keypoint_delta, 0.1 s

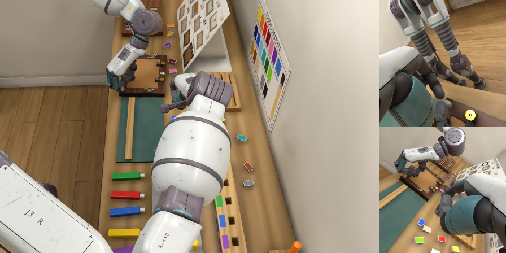R 15 787 726, -3 99 14, -19 -14 97, 0, tips 44 96 117, 40 136 149, 7 50 80. L -204 948 977, -1 100 -1, 65 2 76, 0, tips 24 -42 133, 27 -70 135, 9 -54 93. Base. Camera 988, 3 76 64, 100 -4 0

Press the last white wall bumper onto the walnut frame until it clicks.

R500500500t500500500i500500500m500500500 L500501500t500496500i501504500m500500500 B500500500
